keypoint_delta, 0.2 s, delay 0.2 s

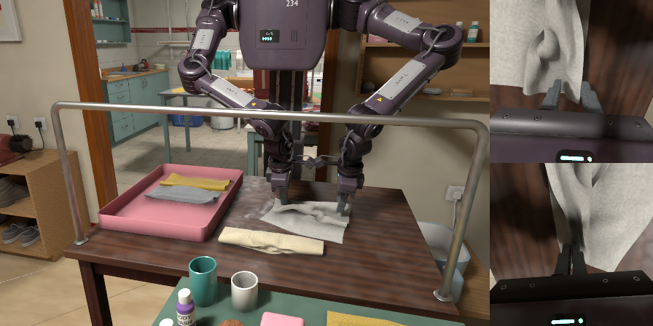R 121 469 927, 14 97 21, -23 24 -94, 3. L 286 467 896, -2 97 26, 23 -25 94, 32. Base. Camera 510, 0 35 94, 100 0 0

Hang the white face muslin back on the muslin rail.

R501484502505497522490509461 L501485498498502498496500488 B500500500
